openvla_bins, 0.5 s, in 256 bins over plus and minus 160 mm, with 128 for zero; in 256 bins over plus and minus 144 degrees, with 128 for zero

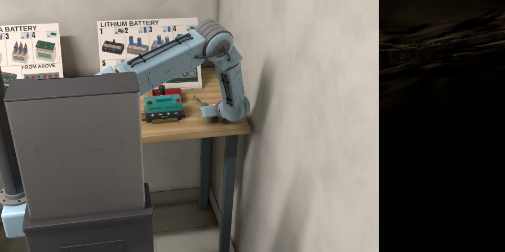R 95 -60 1732, -33 2 94, -93 18 -33, 33. Camera 835, 1 -86 -50

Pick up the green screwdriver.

128 93 106 126 128 126 64
